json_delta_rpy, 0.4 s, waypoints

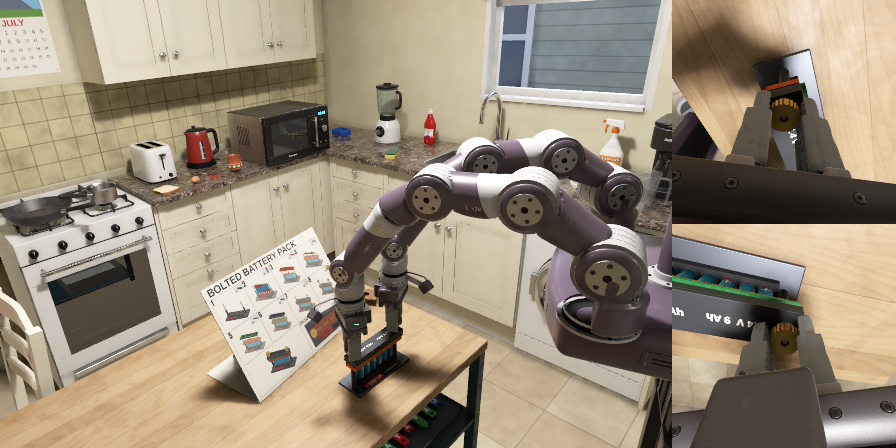R 492 38 109, -1 0 -100, 8 -100 0, 25. L 541 181 109, -1 0 -100, 70 -72 -1, 25. Base. Camera 120 986 831, 44 -80 -40, -88 -46 -5

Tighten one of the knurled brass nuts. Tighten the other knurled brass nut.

{"right": {"position": {"x": 0.3, "y": 0.3, "z": 0.0}, "rotation": {"roll": -0.4, "pitch": -0.2, "yaw": -32.8}, "grip": 0.20}, "left": {"position": {"x": -0.5, "y": -0.3, "z": 0.3}, "rotation": {"roll": -0.4, "pitch": 0.0, "yaw": -33.0}, "grip": 0.20}, "base": {"forward": -0.1, "left": 0.1, "turn_left": 0.0}}
